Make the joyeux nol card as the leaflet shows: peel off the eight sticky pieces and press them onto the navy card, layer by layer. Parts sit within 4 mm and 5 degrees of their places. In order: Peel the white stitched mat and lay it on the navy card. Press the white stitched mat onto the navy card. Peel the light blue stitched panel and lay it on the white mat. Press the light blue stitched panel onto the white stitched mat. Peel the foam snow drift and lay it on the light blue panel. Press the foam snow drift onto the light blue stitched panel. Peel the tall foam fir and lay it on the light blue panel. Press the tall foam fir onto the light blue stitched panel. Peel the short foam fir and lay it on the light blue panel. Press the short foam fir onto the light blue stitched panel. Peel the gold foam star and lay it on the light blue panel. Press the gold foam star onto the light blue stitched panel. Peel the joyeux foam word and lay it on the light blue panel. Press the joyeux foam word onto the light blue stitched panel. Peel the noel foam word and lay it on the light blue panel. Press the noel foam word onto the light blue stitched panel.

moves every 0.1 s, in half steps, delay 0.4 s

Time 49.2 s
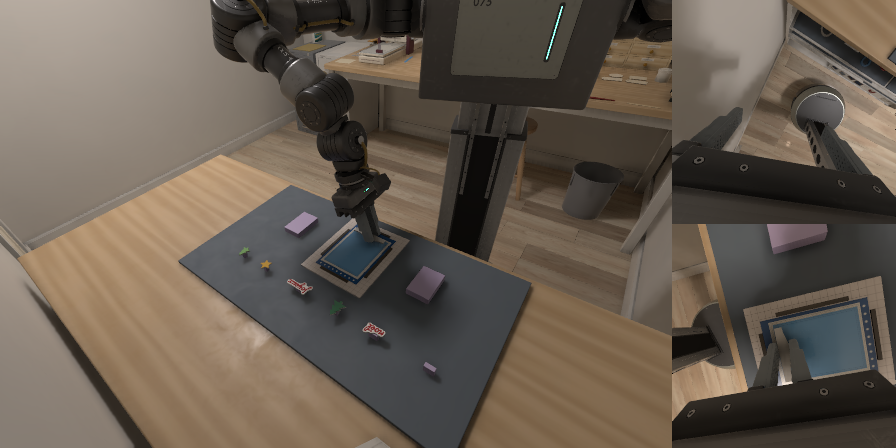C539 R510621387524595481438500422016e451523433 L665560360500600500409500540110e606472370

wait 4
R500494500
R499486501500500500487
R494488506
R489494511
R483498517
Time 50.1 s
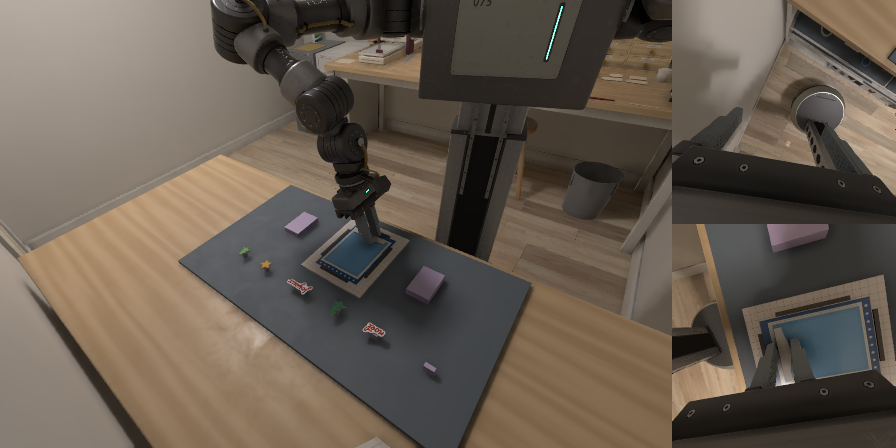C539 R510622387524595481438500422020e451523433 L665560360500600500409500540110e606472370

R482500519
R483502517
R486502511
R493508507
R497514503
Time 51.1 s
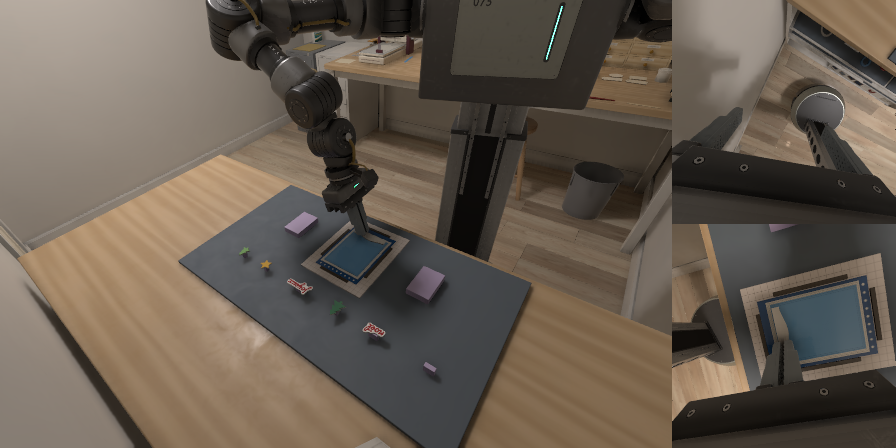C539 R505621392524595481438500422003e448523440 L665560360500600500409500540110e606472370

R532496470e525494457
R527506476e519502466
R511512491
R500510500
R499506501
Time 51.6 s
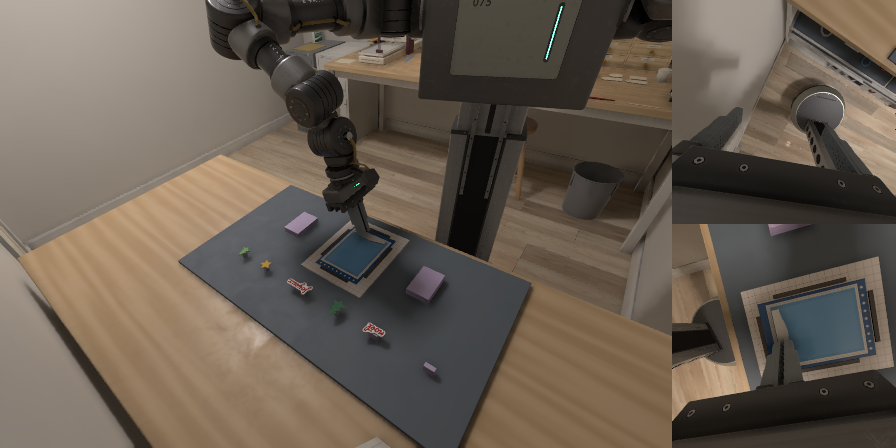C539 R507620390524595481438500422003e450522435 L665560361500600500409500540110e606472370

R499498501
R503492500
R520492486
R535496476
R531506480
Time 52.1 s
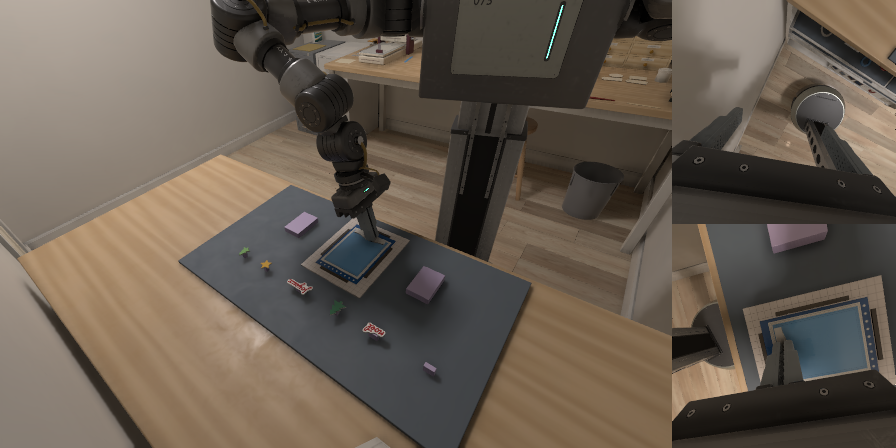C539 R510621387524595481438500422003e451522434 L665560361500600500409500540110e606472370

R514512491
R501510499
R499506501
hold
hold
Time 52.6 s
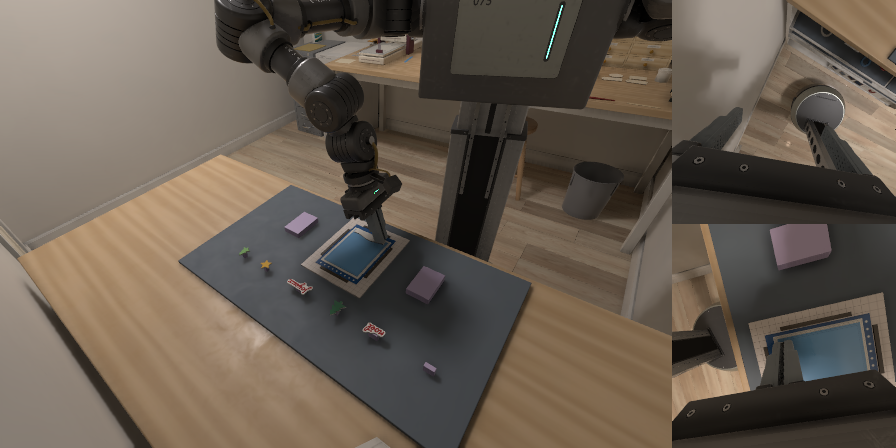C539 R515621384524595481438500422003e455523428 L665561360500600500409500540110e606472370

R496490499500504500500
R494474494500510500533
R488464477500526500500
R480470463499542501500
R471480449497554500500
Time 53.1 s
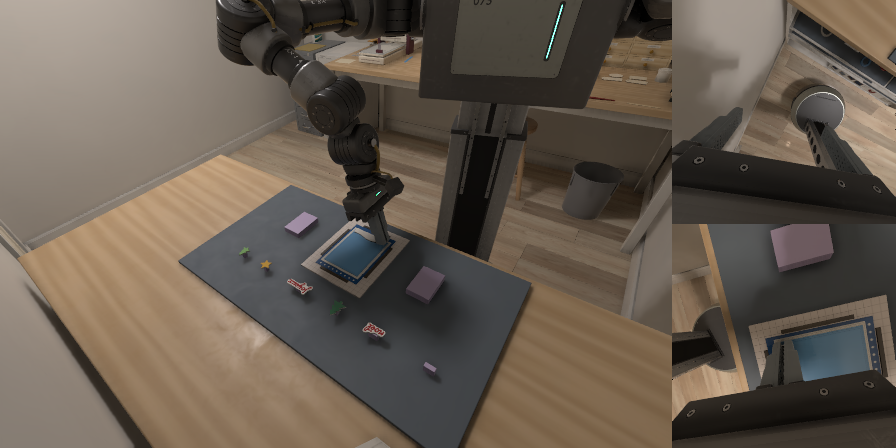C539 R515621384524595481438500422003e455523428 L665560360500600500409500540110e606472370

R467488442497560500500e514492483
R464496440500564500500e521494473
R464498440500564500500e525498469
R465500441497564500500e528498469
R467498442496564501500e529500467
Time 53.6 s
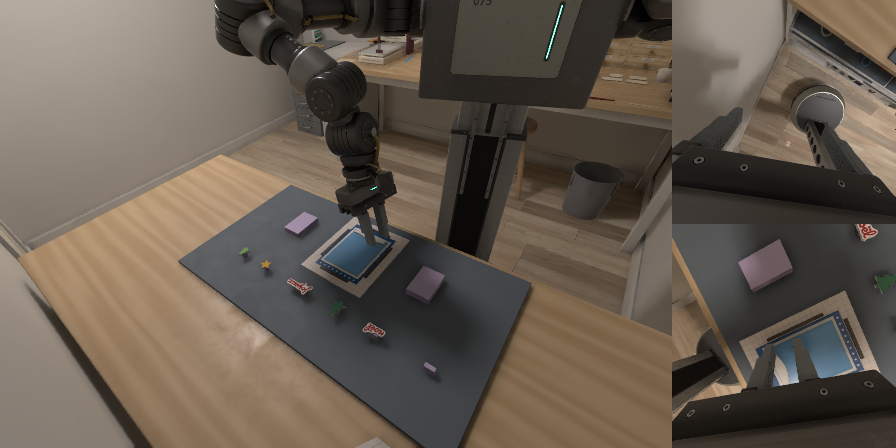C539 R511614377518595474418499442033e455519428 L665560361500600500409500540110e606472370

R466498444499564501500
R466498444497564500500
R466502444497564500500
R466500444499564501500
R471506452499556501500
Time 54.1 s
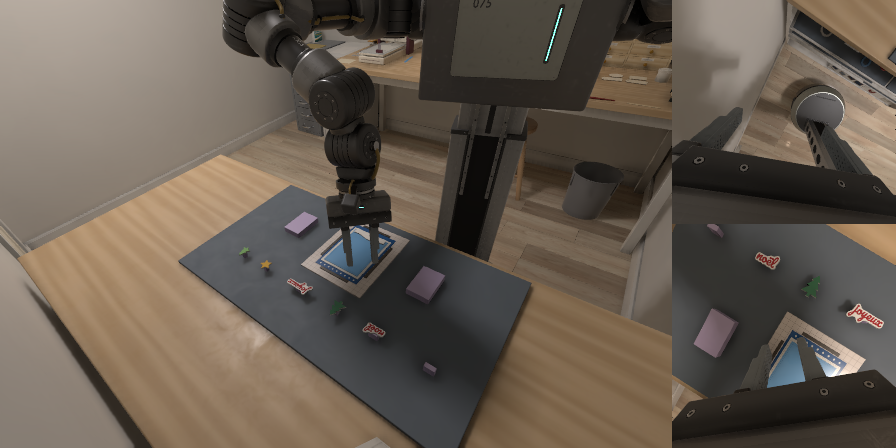C539 R502614361501594467400499497036e462519420 L665561360500600500409500540110e606472370

R476514462499546501500
R481516473499530501500
R489510483500514500500
R496506493
hold
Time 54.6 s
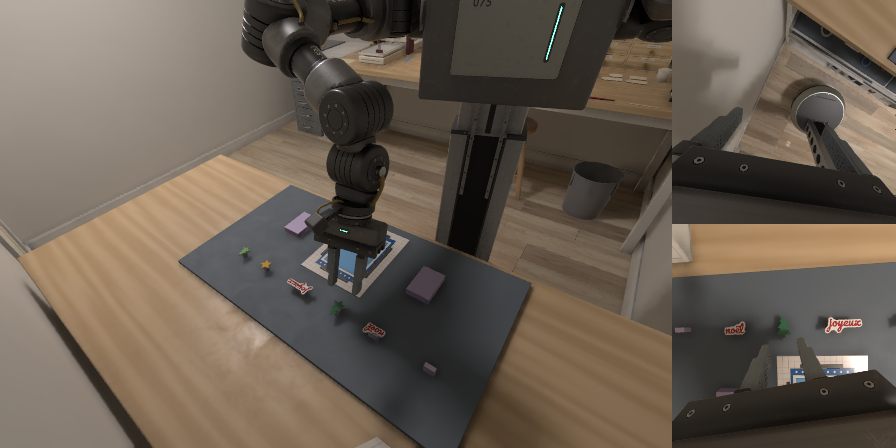C539 R493614346483594471414500551036e472522410 L665561360500600500409500540110e606472370

hold
hold
hold
hold
hold
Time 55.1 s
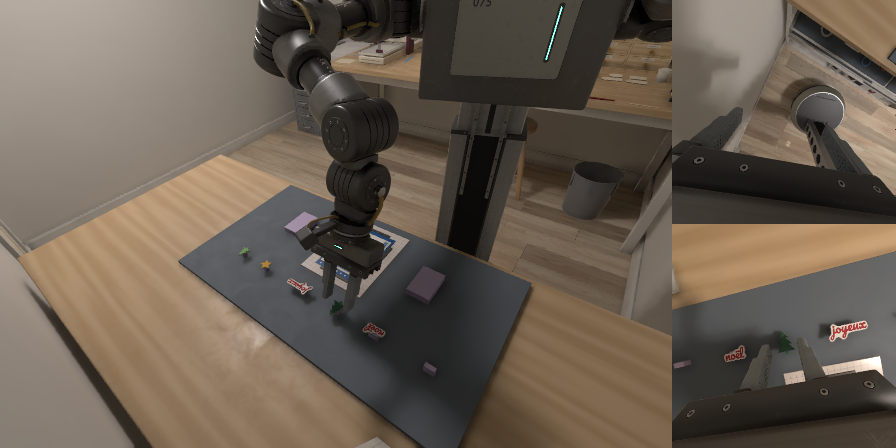C539 R490617342479594474422500563036e476525407 L665560360500600500409500540110e606472370

R500508503
R499514504
R499516504499502501500
R499512501
R501510501
R503508500
hold
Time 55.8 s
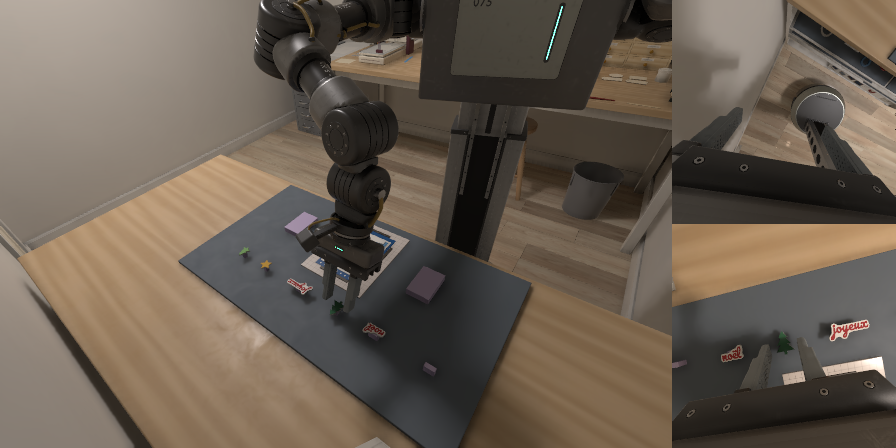C539 R490619343478594473422500563036e476526407 L665560360500600500409500540110e606472370

R500502500
R497500500500500500487
hold
R500498500
hold
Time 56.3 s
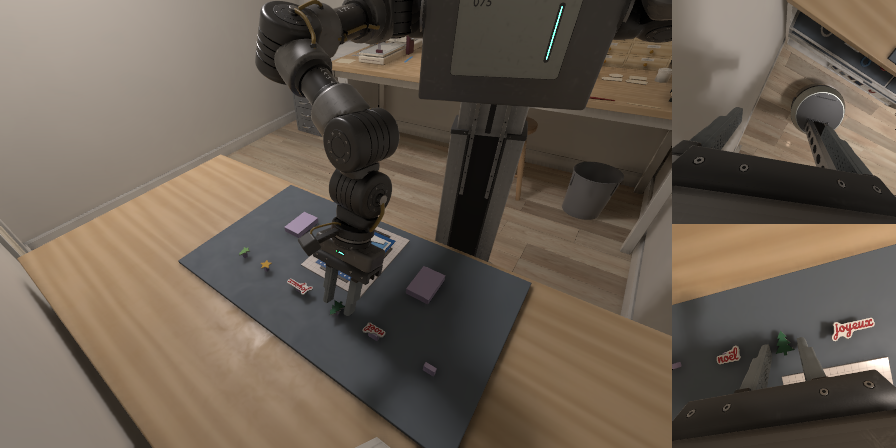C539 R490621343478594473422500563036e476527407 L665561360500600500409500540110e606472370

hold
hold
hold
hold
hold
hold
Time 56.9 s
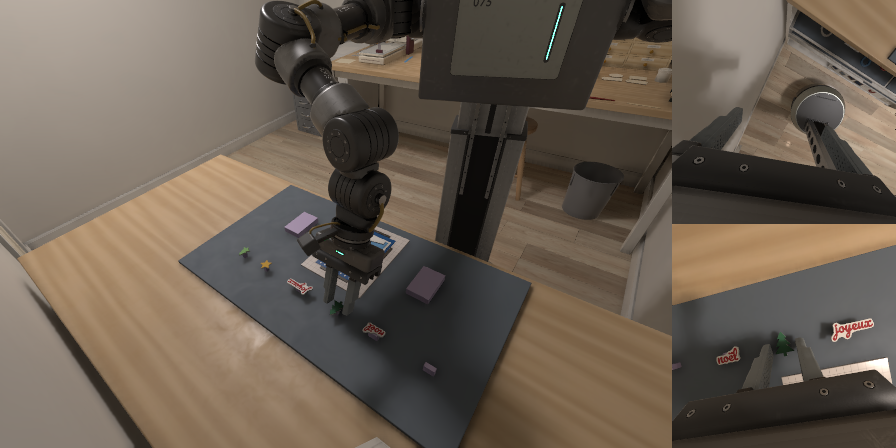C539 R490621343478594473422500563026e476527407 L665561360500600500409500540110e606472370

R500492503
R503484508
R516480532e487480510
R529486559e480476517
R536490580
R542494592
R543498596501498499500
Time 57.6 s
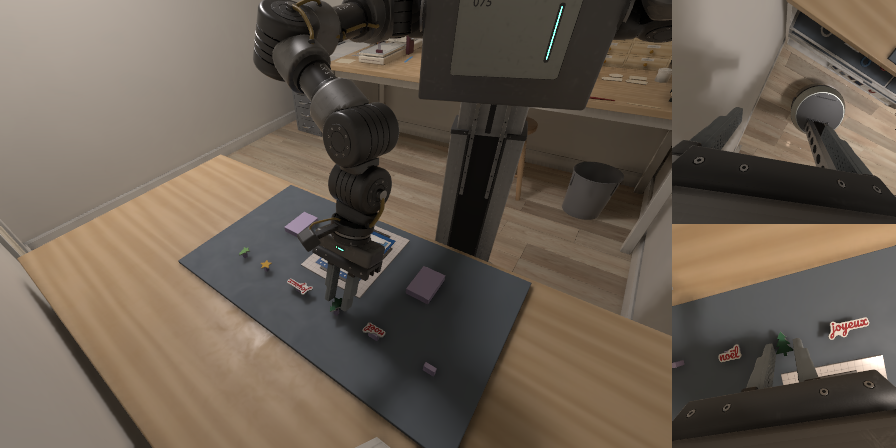C539 R492618345478594473422500563026e475525408 L665561360500600500409500540110e606472370

R543502596
R539510586e501496499
R535516573e520482486
R526516553e521488484
R517512534e513502490
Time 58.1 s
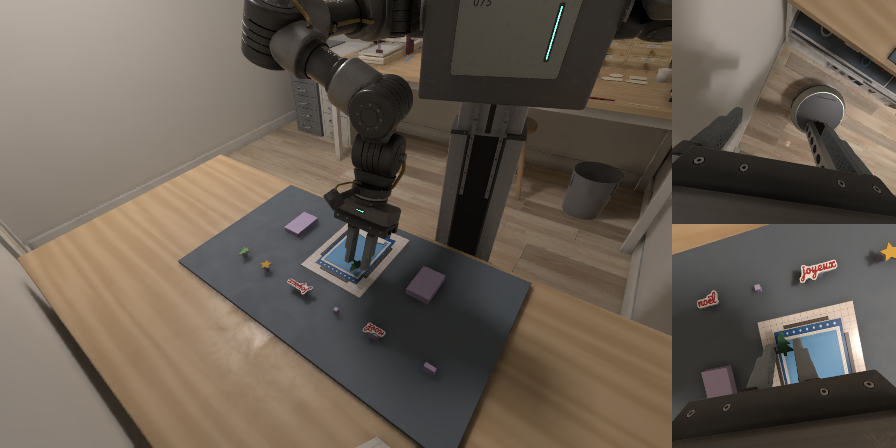C539 R502617368479594473422500562026e470522412 L665560360500600500409500540110e606472370

R509506517e503504497
Re501502499
hold
hold
hold
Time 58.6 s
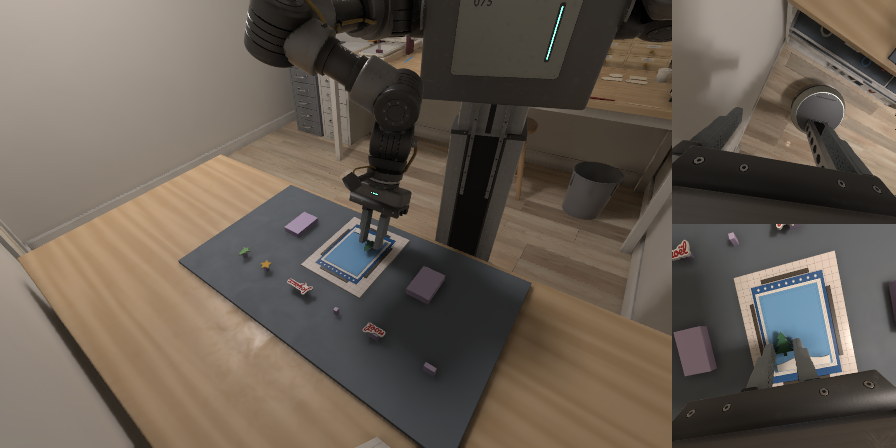C539 R508620381479594473422500562026e473521409 L665561360500600500409500540110e606472370

hold
hold
R500504500500502500500
R500508500
R500510500500502500500
R500506500500502500504
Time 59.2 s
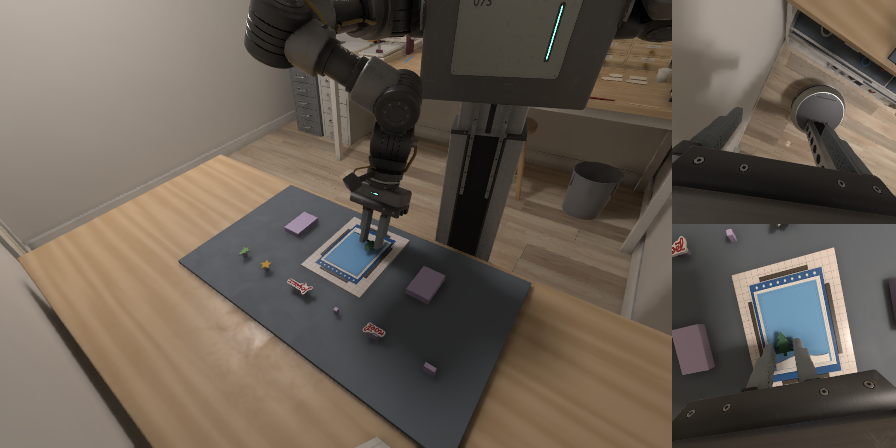C539 R508620381479594473422500562026e473521409 L665561360500600500409500540110e606472370

R500502500
hold
hold
hold
hold
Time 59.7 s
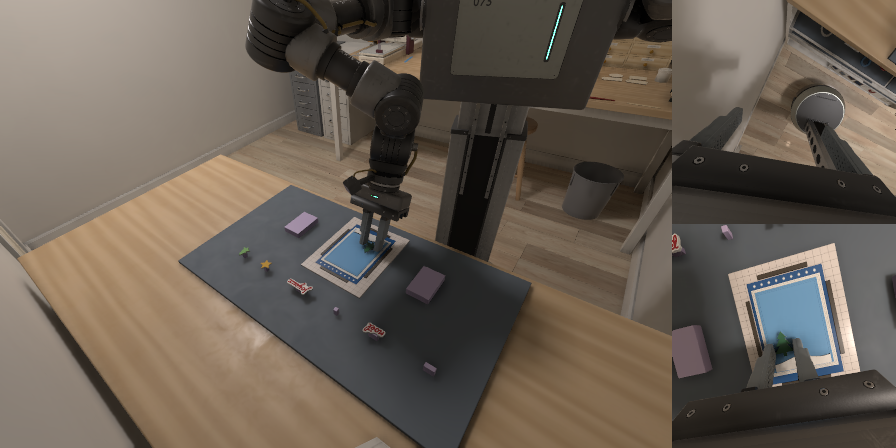C539 R508622381478594474423500564026e474522409 L665561360500600500409500540110e606472370

hold
R500494500
R500488500500500500477
R499488499
R497494497
R494498494
R493500493
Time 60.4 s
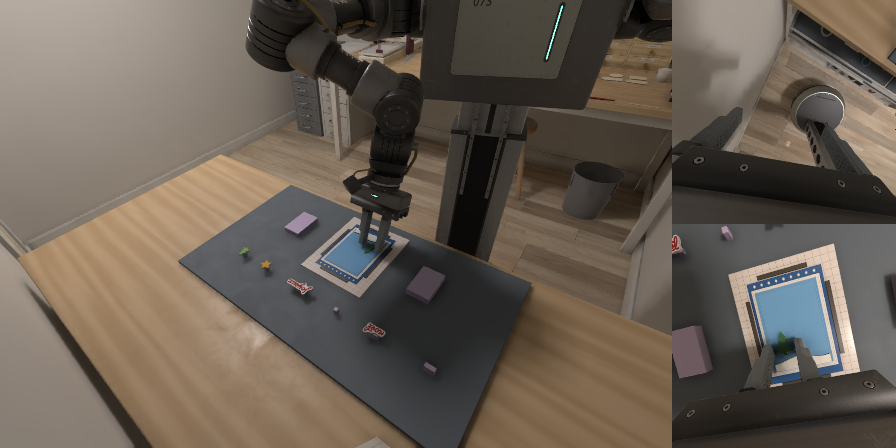C539 R508621381478594474423500564030e474522409 L665561360500600500409500540110e606472370

R494502494
R497504497
R499508499
R500512500
R500510500
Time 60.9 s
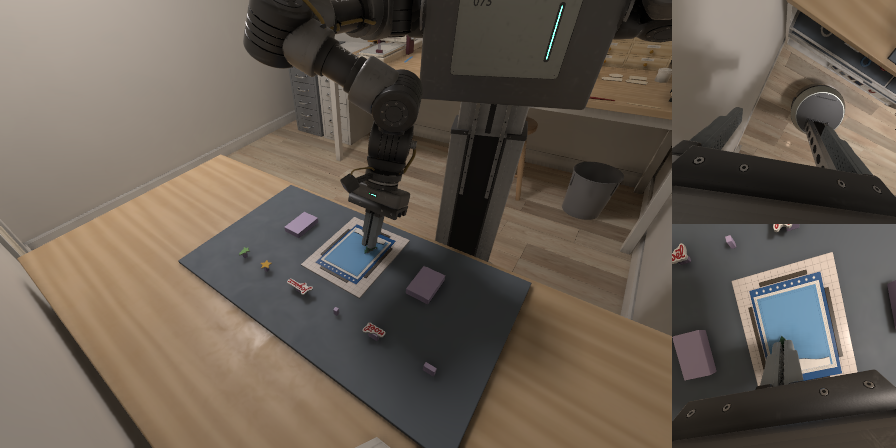C539 R507620380478594474423500564003e473521410 L665561360500600500409500540110e606472370

hold
hold
hold
R497490500
R489474500500500500527
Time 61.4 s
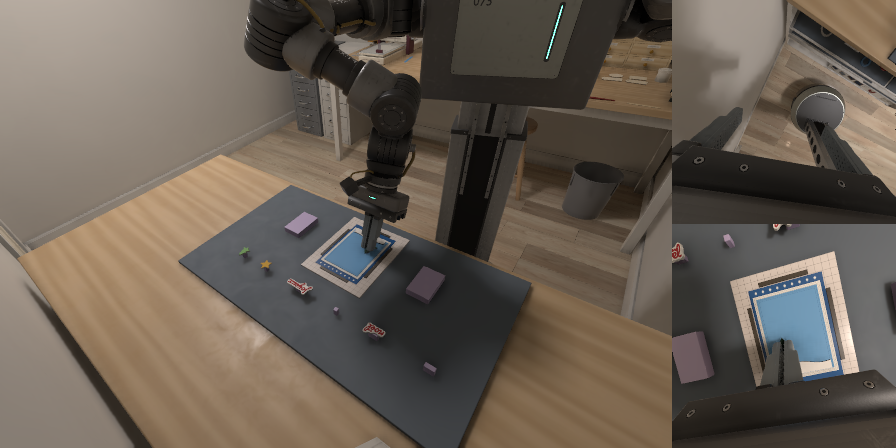C539 R506621379478594473423500564003e473522410 L665560361500600500409500540110e606472370

R460466500
R432470503
R408480505499498501500e434480570
R397490505
R390494504
R391496502497500500500
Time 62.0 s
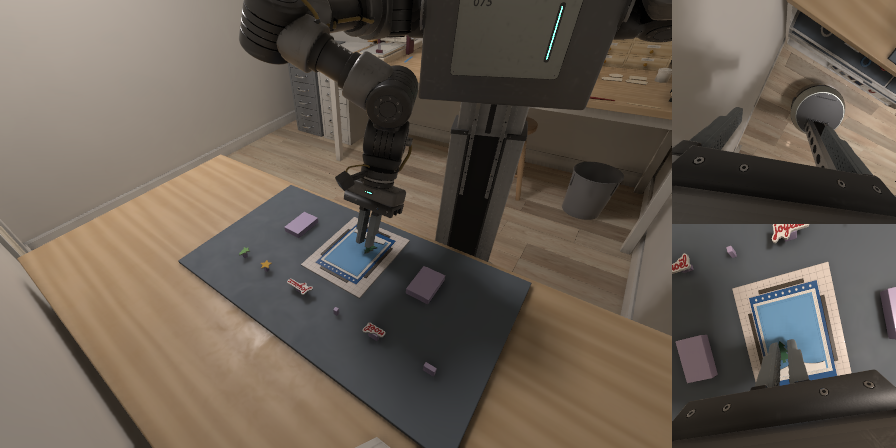C539 R501616379478594474423500564026e466518416 L666561360500600500409500540110e606472370

R393498504
R393500507499500501500e457504575
R391500505499498501500e467500565
R394500502497498503500
R407506504
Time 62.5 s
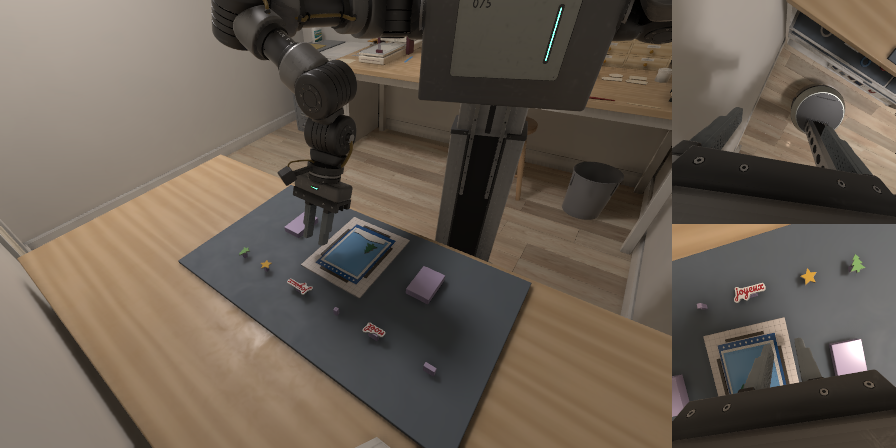C539 R474614380478593472422500563030e450518437 L665560360500600500409500540110e606472370

R422514505
R443514503
R463510503
R484504502
hold
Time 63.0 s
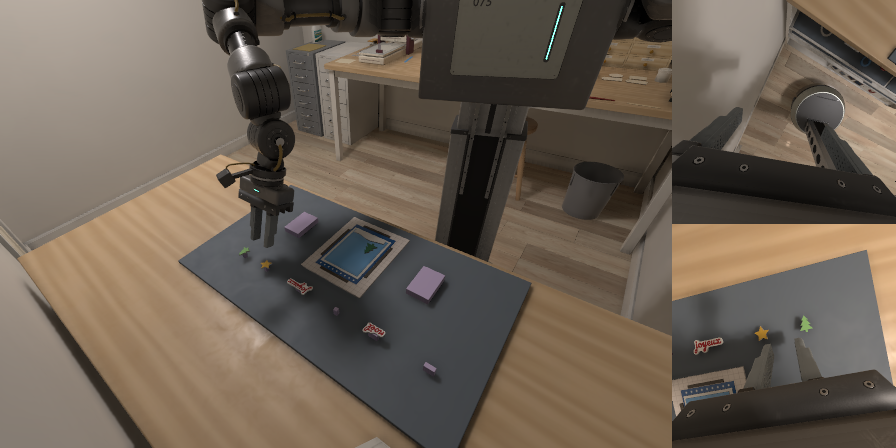C539 R449614381477593471422500562030e444519450 L665561360500600500409500540110e606472370

hold
R501500499
hold
hold
hold
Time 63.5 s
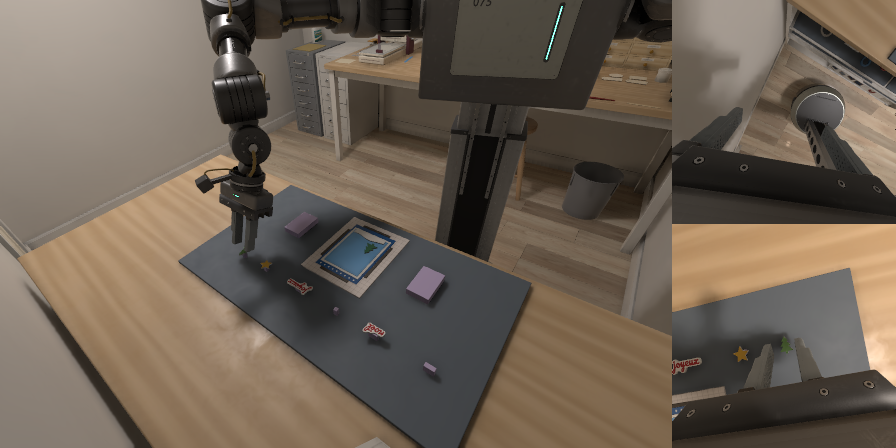C539 R440617382477593471422500562030e442521453 L665560360500600500409500540110e606472370

R500508503
R499516504
R497516503500502500500
R499512501
R500510500
R500508500
hold
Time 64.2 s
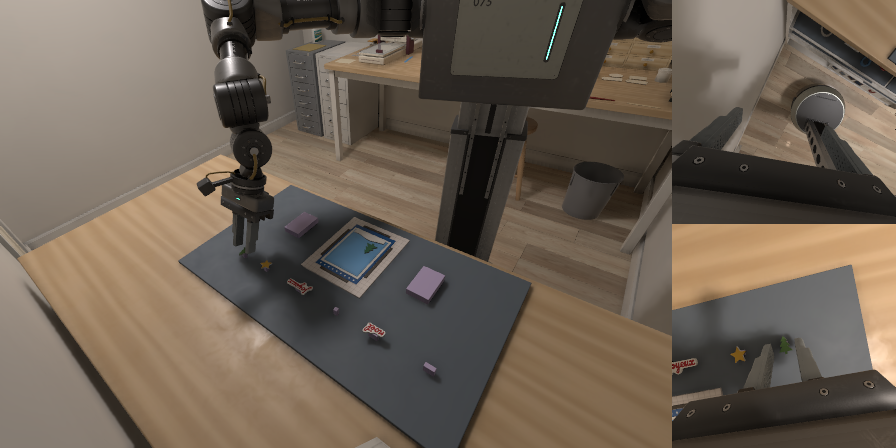C539 R440619382477593471422500563030e442523453 L665560360500600500409500540110e606472370

hold
R500498500500500500487
hold
hold
hold
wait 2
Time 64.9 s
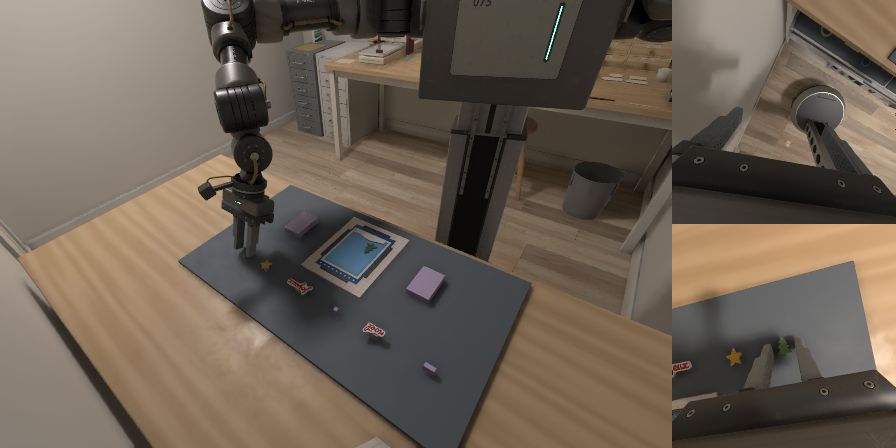C539 R440621382477593471422500563030e442524453 L665560360500600500409500540110e606472370

hold
hold
R500500500
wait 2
R503492500
R508484500
R534480503
R562484505
R585490508e511484474
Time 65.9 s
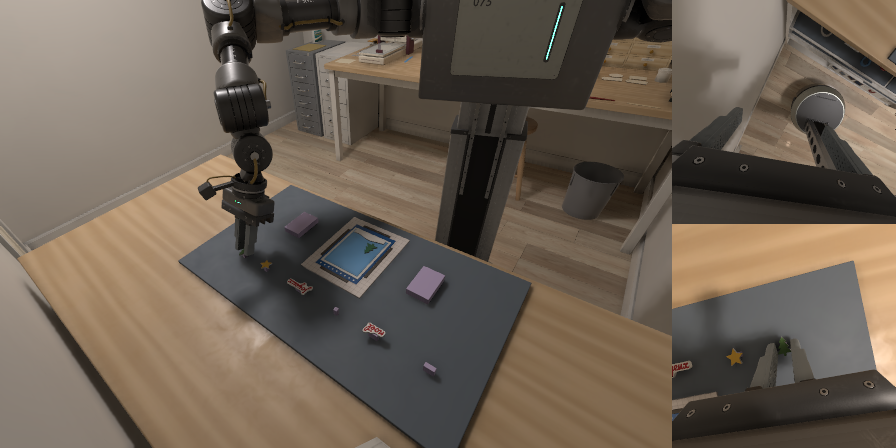C539 R440621382477593471422500563019e442523453 L665560360500600500409500540110e606472370

R595494506
R599498508500500500500
R599500508
R599502508500498500500
R599500508e542494426
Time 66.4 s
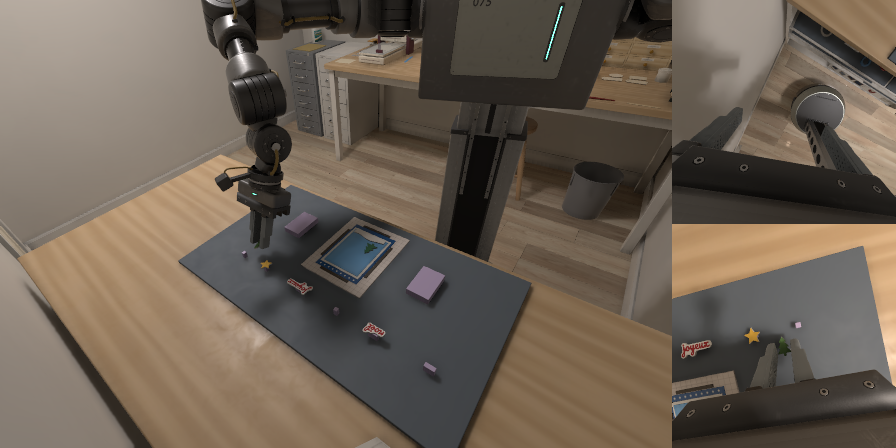C539 R454617383476593471422500563019e444520448 L665560360500600500409500540110e606472370

R599500508e552492419
R599502508e557494419
R589510509e561502423
R575514506
R551514505
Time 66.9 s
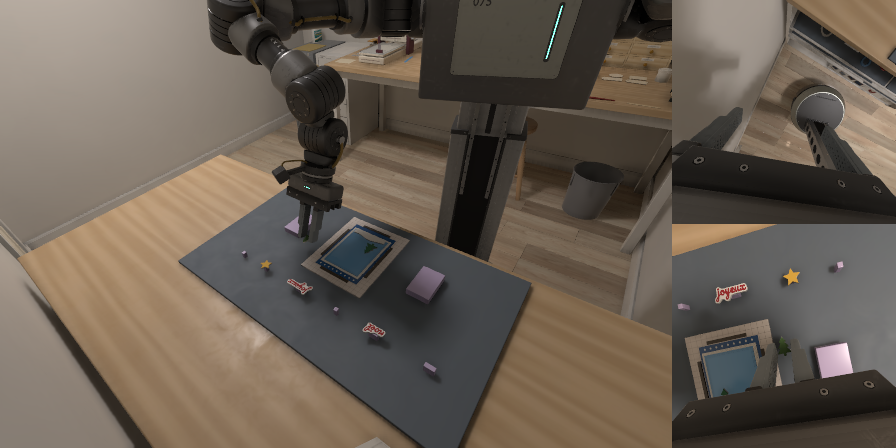C539 R477617385476593470422500562019e451520435 L665560360500600500409500540110e606472370

R533510504
R517508503
hold
hold
hold
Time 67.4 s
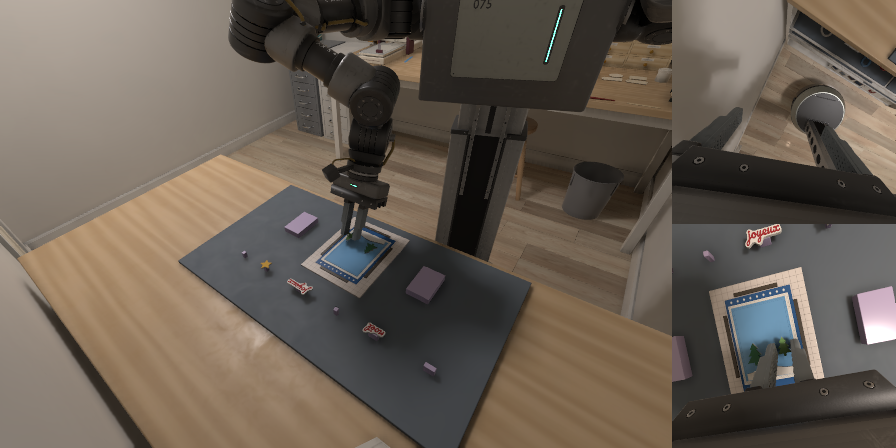C539 R499619387476592470422500562019e467521415 L665560360500600500409500540110e606472371

hold
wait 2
R500504500500504500500
R499508499500508500500
R500508500
R500506500500502500504
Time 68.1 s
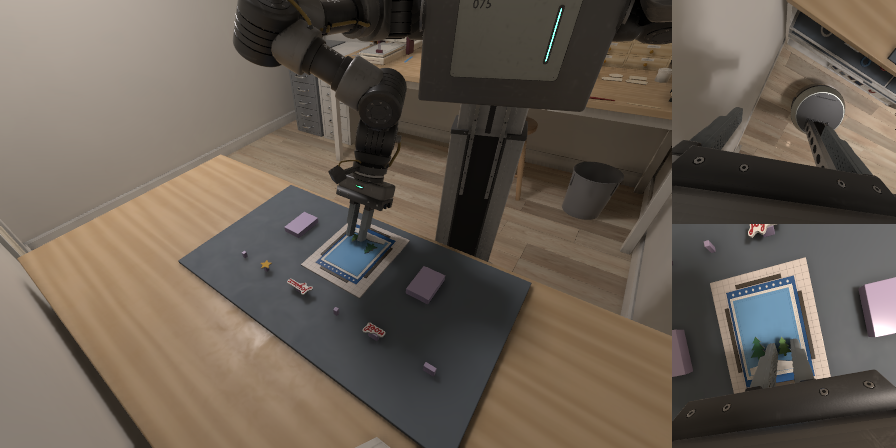C539 R500620387477593470422500562019e467521415 L665560360500600500409500540110e606472371

hold
hold
hold
hold
hold
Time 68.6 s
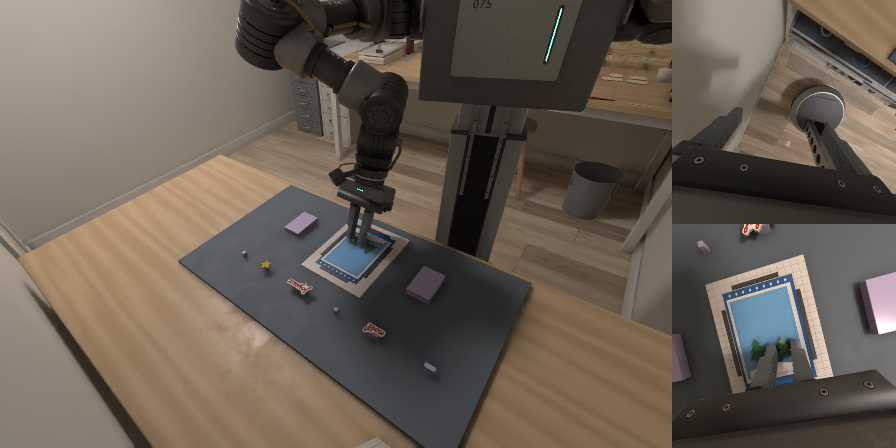C539 R500621387475593471424500565024e468522414 L665561360500600500409500540110e606472371

R500494500
R500488500500500500483
R499488499
R497494497
R496498496
R496500496
R496500496
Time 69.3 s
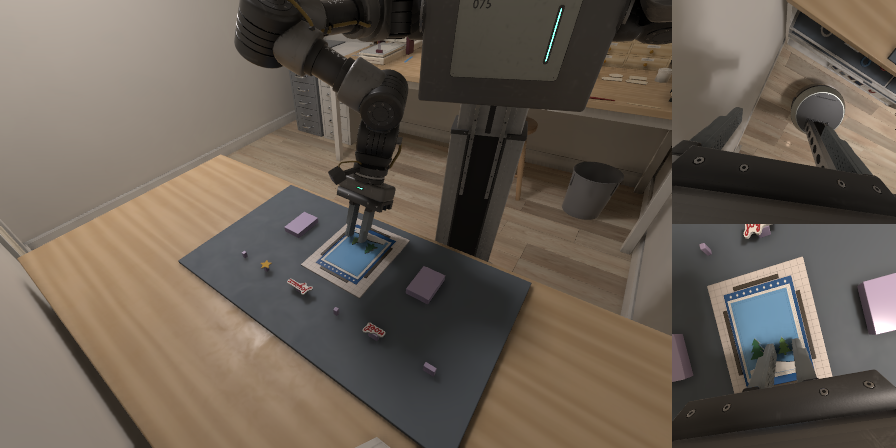C539 R500620387476593471424500565011e468521414 L665560360500600500409500540110e606472371

R497504497
R499508499
R500512500
R500510500
hold
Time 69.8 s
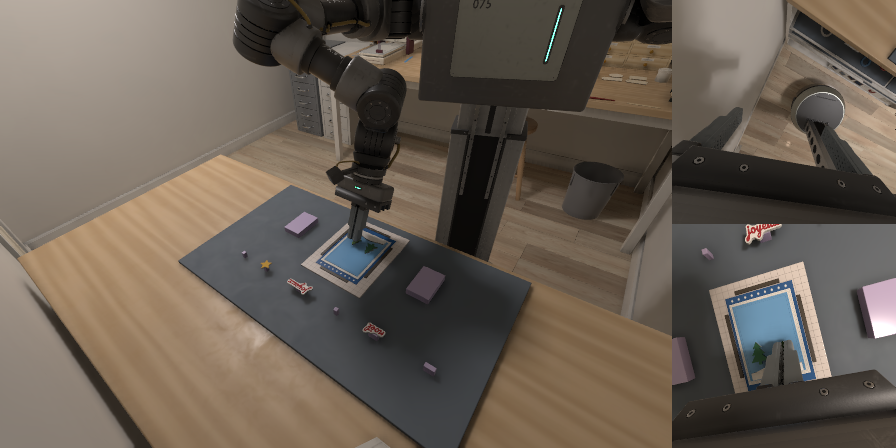C539 R499620386476593471424500565003e467521415 L665560360500600500409500540110e606472371

hold
hold
R497490500
R489474497501500499532
R465466488
R442470479500498500500
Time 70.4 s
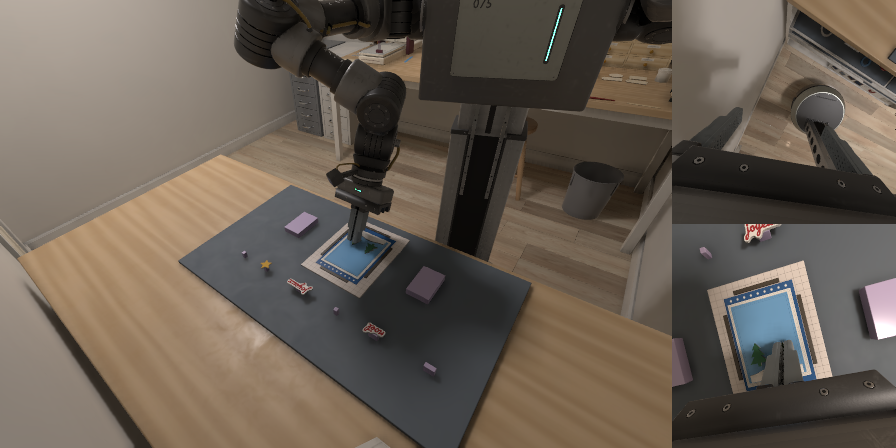C539 R499621386475592471424500565003e467522415 L665560361500600500409500540110e606472370

R423480472e451482558
R413488468
R408496466500498500500
R408498466
R406498467499498499500
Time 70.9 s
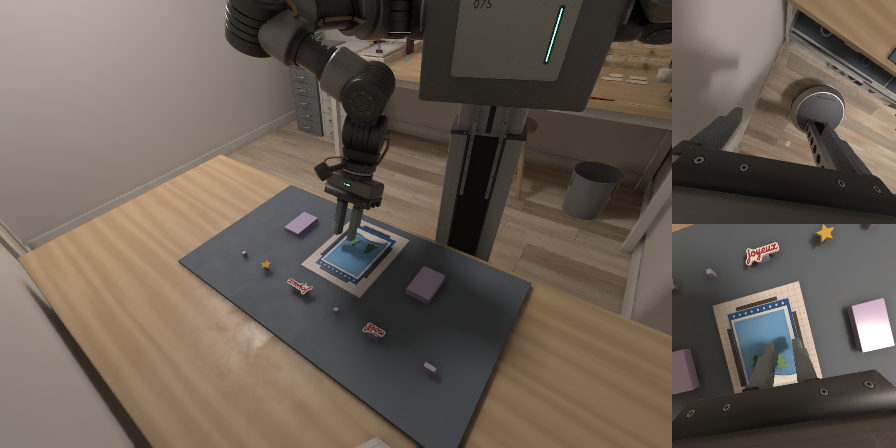C539 R491615382476593471423500564035e459517424 L665561360500600500409500540110e606472371

R409500467
R418508470499498501500
R433514477
R452514483499498501500e494506509
R469510489
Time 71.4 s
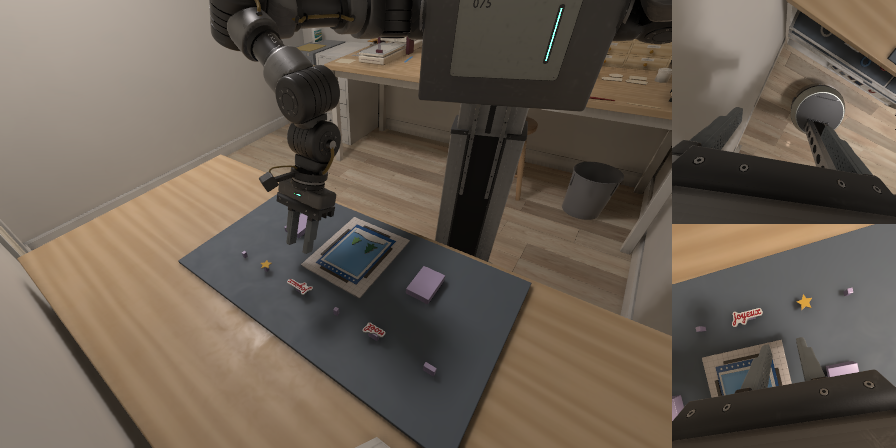C539 R466614373477593471423500563035e450519436 L665561360500600500409500540110e606472370

hold
R497502500
hold
hold
hold
